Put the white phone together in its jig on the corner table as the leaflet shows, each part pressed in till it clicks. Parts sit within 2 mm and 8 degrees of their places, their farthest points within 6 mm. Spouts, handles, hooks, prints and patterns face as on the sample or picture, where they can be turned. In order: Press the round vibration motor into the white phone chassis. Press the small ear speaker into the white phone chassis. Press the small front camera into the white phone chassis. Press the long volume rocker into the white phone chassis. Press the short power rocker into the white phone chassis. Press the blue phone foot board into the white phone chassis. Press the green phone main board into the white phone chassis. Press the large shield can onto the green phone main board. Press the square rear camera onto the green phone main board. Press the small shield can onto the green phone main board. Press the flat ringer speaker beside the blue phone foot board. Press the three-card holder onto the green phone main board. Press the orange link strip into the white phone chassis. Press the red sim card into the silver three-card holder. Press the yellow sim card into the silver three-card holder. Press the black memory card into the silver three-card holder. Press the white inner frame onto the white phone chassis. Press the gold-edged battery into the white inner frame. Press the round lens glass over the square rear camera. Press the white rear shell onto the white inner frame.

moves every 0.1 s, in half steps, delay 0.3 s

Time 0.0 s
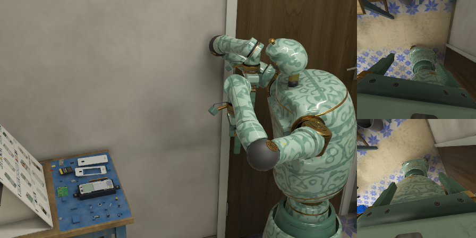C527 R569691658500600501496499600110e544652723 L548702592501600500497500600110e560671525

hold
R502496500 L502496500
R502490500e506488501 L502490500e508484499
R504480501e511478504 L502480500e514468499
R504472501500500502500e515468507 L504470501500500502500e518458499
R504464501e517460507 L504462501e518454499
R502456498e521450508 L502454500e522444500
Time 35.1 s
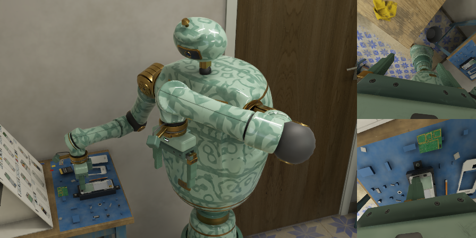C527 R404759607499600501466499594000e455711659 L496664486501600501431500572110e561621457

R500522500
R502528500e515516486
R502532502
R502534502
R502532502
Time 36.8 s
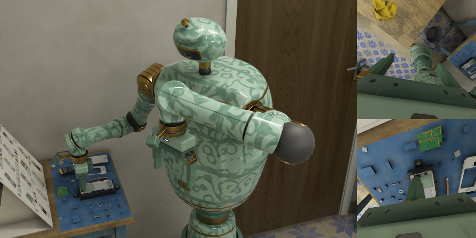C527 R406758606499600501471499596014e455712659 L496664486501600501431500572110e561622457

R567500467500570500500e530516489
R566500469500570500500e533518486
R566500469500572500500e538520482
R566502469500570500500e543522477
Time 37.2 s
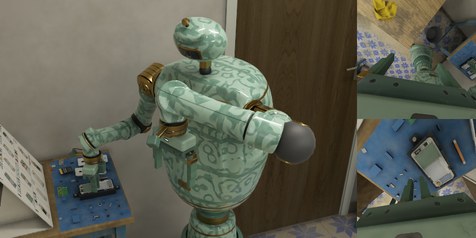C527 R420755599499600501518499598017e460713659 L496664486501600501431500572110e561621457

R564506471498564500500e549522474
R558510474498554500500
R540514481500536500500
R522514488500520500500
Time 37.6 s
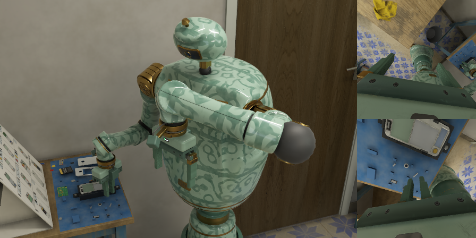C527 R434756593499600500563500578017e468718655 L496664486501600501431500572110e561621457

R509510495500510500500
hold
hold
hold
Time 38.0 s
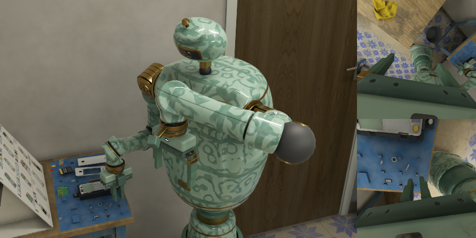C527 R442759589499600500579501561017e476721651 L497664486501600501431500572110e561621457

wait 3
R502500502500472500500
R502498502500446500500
R502498502500432500500
R500500502500432500500
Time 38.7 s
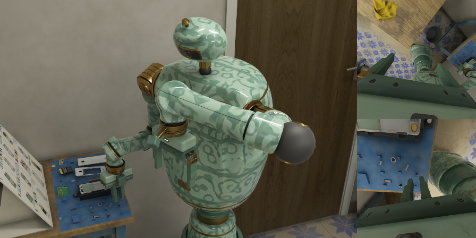C527 R442759589499600500579501562017e477721651 L496664486501600501431500572110e561622457

R500500502500432498500
R500498502500432498500e467484516
R502498502500430500500
R502500502500430500500
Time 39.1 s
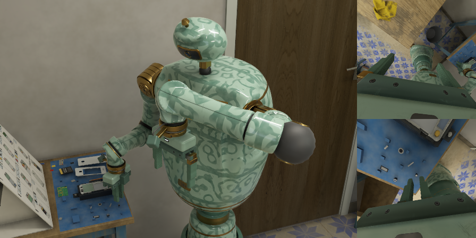C527 R442759590499600500541500591017e469718656 L496664486501600501431500572110e561622457

R502502502500432498500
R502502502500436498500e476486512
R502500502498460500500
hold
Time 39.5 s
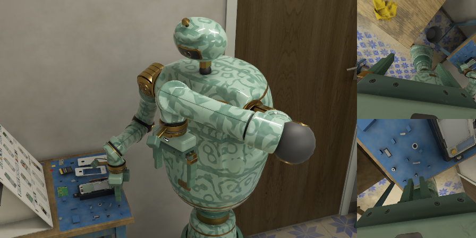C527 R442759590499600501492499600017e462714659 L497664486501600501431500572110e561621457

R500498500500498500500
hold
R500500500
hold
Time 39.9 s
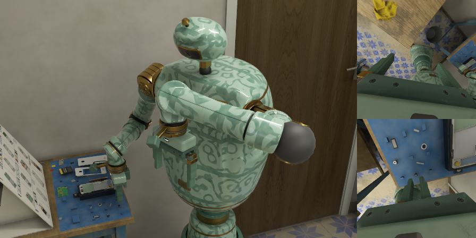C527 R442759591500600500468500595017e459712661 L497664486501600501431500572110e561621457

hold
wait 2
R500516500500490500500
R502532500500480500500
R502534502500484500500
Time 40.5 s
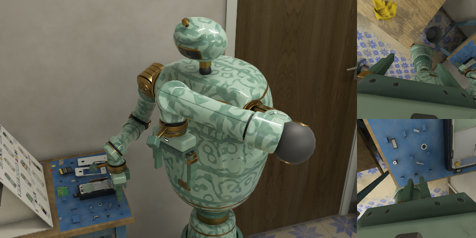C527 R442759591500600500468500595017e459712661 L496664486501600501431500572110e561621457

R500524502
R500516500
R500510500
R502504500
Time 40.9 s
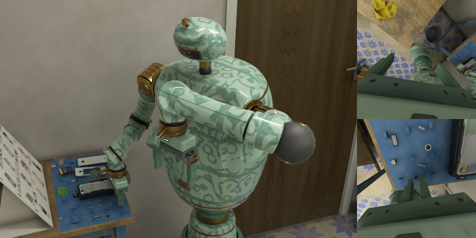C527 R442765591500600500459500591017e459712661 L496664486501600501431500572110e561621457

hold
hold
R500500500500500500490
hold
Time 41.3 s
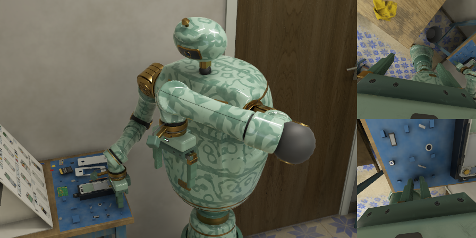C527 R442767591500600500459500591017e460712661 L496664486501600501431500572110e561621457

hold
hold
R500494502
R493472503
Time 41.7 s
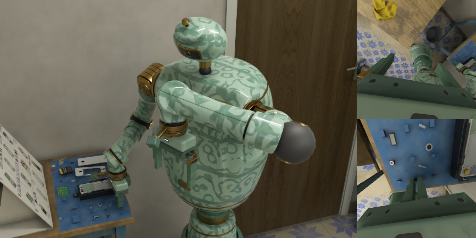C527 R442767591500600500459500591007e460712661 L496664486501600501431500572110e561621457

R484450509
R455446524500502500500e466474520
R428456540500504500500e460460529
R410474551500506500500e466456533
R403490554500506500500e477462528
